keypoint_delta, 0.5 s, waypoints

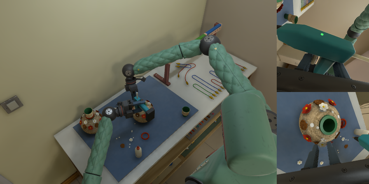R -67 1118 922, 12 93 -36, 32 -38 -87, 23. L -5 1021 791, 96 0 27, -4 -99 11, 48. Base. Camera 2083, -3 75 66, 100 4 0

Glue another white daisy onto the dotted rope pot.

R497529488503498494500501502 L499500500501504499501495500 B500500500
